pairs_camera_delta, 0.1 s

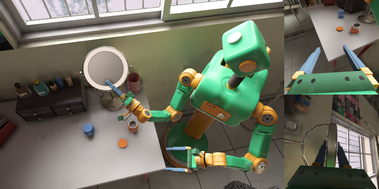R -158 -52 856, -74 -68 -2, 12 -10 -99, 28. L 124 306 865, -86 15 48, 15 -84 53, 80. Camera 987, 3 -53 -85

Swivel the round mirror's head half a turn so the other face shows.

R: position x=-3 y=+5 z=+15 rotation rx=+8.0 ry=-1.1 rz=+0.9 grip=-18 | L: position x=-1 y=+1 z=+0 rotation rx=+0.0 ry=+0.1 rz=-0.1
